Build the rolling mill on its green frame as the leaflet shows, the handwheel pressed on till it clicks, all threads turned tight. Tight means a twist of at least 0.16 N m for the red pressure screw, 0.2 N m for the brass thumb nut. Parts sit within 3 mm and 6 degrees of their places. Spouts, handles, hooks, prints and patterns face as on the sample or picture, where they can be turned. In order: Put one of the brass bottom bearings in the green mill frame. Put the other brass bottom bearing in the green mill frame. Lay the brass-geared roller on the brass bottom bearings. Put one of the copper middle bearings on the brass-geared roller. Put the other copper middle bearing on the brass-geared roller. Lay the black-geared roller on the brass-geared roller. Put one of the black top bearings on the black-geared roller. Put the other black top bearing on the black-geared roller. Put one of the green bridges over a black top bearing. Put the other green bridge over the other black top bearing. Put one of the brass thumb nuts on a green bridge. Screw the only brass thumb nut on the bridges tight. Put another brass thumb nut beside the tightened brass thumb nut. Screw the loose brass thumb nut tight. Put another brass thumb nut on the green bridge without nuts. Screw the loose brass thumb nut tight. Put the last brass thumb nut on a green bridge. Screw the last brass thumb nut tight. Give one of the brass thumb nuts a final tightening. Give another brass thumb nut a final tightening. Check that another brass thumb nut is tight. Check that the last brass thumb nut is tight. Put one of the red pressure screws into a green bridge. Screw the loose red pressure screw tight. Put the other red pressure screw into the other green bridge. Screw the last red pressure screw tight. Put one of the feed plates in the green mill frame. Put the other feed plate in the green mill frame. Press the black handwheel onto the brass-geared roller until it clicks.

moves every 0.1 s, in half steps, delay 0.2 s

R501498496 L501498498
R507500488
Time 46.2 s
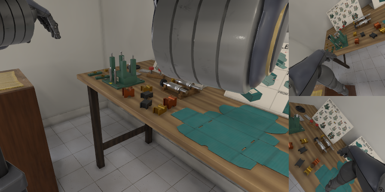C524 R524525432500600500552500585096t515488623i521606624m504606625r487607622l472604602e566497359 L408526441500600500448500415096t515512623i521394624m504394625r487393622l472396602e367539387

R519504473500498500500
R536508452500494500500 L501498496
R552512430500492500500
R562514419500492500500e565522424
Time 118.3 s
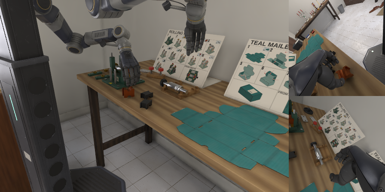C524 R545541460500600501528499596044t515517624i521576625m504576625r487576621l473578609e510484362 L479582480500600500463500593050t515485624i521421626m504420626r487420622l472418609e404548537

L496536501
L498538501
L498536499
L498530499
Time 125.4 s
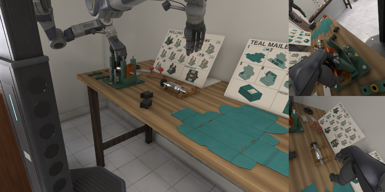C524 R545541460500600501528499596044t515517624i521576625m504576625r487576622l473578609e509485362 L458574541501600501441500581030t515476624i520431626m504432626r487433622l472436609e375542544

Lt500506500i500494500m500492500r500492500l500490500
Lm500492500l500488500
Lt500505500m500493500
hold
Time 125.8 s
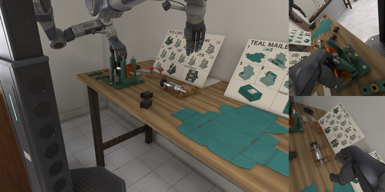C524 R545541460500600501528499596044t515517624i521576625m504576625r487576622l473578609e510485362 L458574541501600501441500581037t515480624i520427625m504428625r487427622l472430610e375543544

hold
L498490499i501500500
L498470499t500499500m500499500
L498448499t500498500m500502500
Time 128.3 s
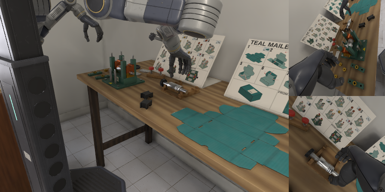C524 R537577488499600500573501568058t515510624i521583625m504583625r487584621l473586609e535511393 L419544559501600501400501500043t515483624i521424626m504424625r487423622l472421609e344542529

R493518512 L410488535501440502500e470506455
R499504502 L416488533501444502500e474502462
L435490526500456500500
R499498498502500499500 L455492517500470500500
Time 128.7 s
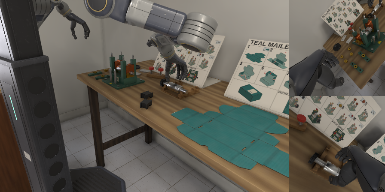C524 R536582492500600500579500562058t515510624i521583625m504583625r487584621l473586609e536517400 L399542567500600500410500456043t515483624i521424626m504424625r487423622l472421609e336544519

L478496509501486502500
L494498502501496502500
R499500498
hold
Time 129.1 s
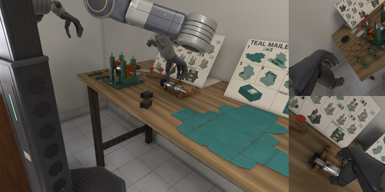C524 R536582492500600500579500562058t515510624i521583625m504583625r487584621l473586609e536517400 L393541570500600500417500444043t515483624i521424626m504424625r487423622l472421609e335544516

hold
hold
L499500496
R501500498 L501500496
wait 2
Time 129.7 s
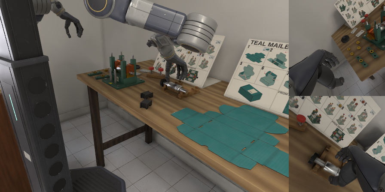C524 R536582492500600500579500562058t515510624i521583625m504583625r487584621l473586609e536517400 L393541570500600500417500444043t515483624i521424626m504424625r487423622l472421609e335544516

hold
R499510498
R501524498498502501500
R501532498
R500534500
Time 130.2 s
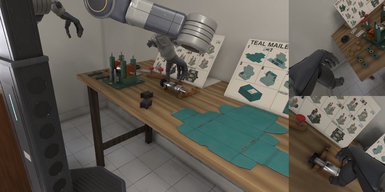C524 R536583492500600500579500562058t515510624i521583625m504583625r487584621l473586609e536518399 L393541570500600500417500444043t515483624i521424626m504424625r487423622l472421609e335544516

R498534499
R499528498e497512503
R499514498e501502504
hold
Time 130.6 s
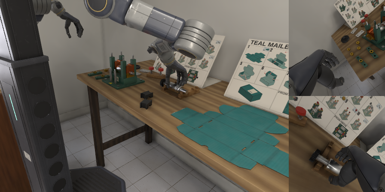C524 R536592492499600499579501561058t515510624i521583625m504583625r487584621l473586609e534523400 L393541570500600500417500444043t515483624i521424626m504424625r487423622l472421609e335544516

hold
hold
Rt500506500i500495500m500495500r500495500l500495500
hold
Ri500495500m500495500r500495500l500495500
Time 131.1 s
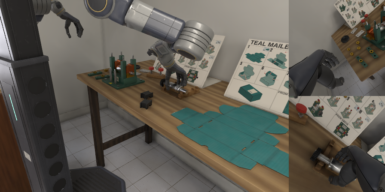C524 R536593492500600499579501561056t515511624i521582625m504582625r487583622l473584609e535522401 L393541570500600500417500444043t515483624i521424626m504424625r487423622l472421609e335544516

Rt500504500i500495500m500495500r500495500l500495500
R499500498t500504500i500495500m500495500r500495500l500495500
Ri500495500m500495500r500495500l500495500
Rt500503500i500495500m500495500r500495500l500495500
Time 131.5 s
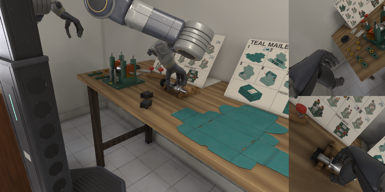C524 R536593492500600499579501561042t515518624i521575626m504575625r487576622l473577609e535522401 L393541570500600500417500444043t515483624i521424626m504424625r487423622l472421609e335544516

Rt500504500i500494500m501500500r500495500l500495500
Ri499500500m500501500r501500500l500495500
Rt501505499i499496499m500497499r500499500l500496500
Rt502518496i499489497m500493498r500497499
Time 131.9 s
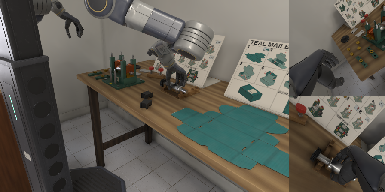C524 R537593492500600499579501561038t515520624i521572626m504574626r488572622l473571609e535522401 L393541570500600500417500444043t515483624i521424626m504424625r487423622l472421609e335544516

Rt503529491i500481495m500489497r500495499
R499490498t503533489i500480494m500489497r500494499
R499470498i499479494m500489497l500498500
R496442501
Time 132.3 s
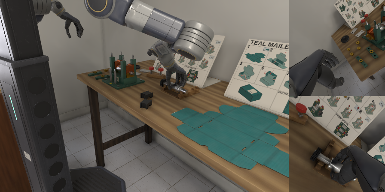C524 R537593492500600499579501561034t515523624i521571625m504572625r487572622l473569609e535522401 L393541570500600500417500444043t515483624i521424626m504424625r487423622l472421609e335544516

R491412505t503534488r501495499e516458506
R476394511m501490497r501495499e520454519
R462410520t501513495i500491498m501492499r500497499l500494500e522464537
R450424529500498500500m500493499r500497500e521472556
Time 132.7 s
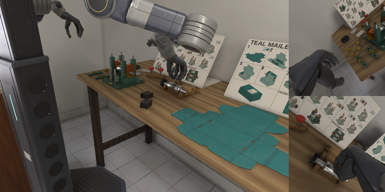C524 R534576493500600500579500561000t517548617i520556622m504562622r488566621l473567609e538515402 L393541569500600500417500444043t515483624i521424626m504424625r487423622l472421609e335544516

R452446529t498486507i501504503m500500503r499497501l500495500e517482558
R472476512t499488507i501503503m500501503l500495500
R492494500t499492505i501501502m500500502r500496501l500495500
Rt500500502i500497501m500496501r500495500l500495500
